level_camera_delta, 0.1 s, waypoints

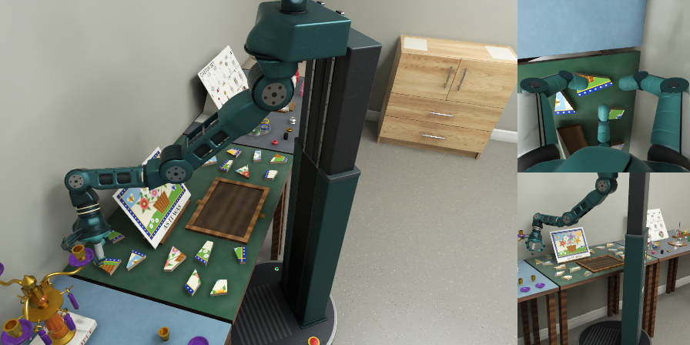R -483 876 707, -21 98 -4, -63 -11 77, 50, tips 0 -34 138, 29 17 138, -29 17 138. Base. Camera 952, 1 62 79, 100 -2 0

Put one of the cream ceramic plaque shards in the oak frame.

R508511503493550491499t500501500i500500500m500500500 B501500500
